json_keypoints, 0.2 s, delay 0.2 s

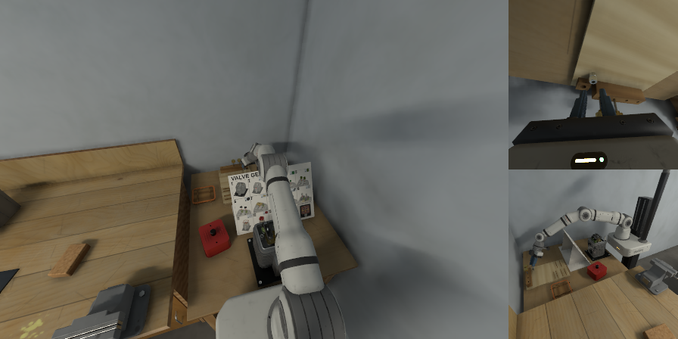R 901 0 70, 50 26 -83, -47 89 0, 23. Base. Camera 7 132 785, 75 -16 -64, -21 -98 0
{"arm": {"points": [841.2, -30.9, 169.6, 911.0, -19.1, 70.3, 890.9, 19.2, 70.2]}, "base": [0.0, 0.0, 0.000]}

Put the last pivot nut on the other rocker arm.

{"arm": {"points": [841.4, -30.7, 161.1, 911.2, -18.6, 61.8, 891.0, 19.6, 61.6]}, "base": [0.1, 0.0, 0.000]}
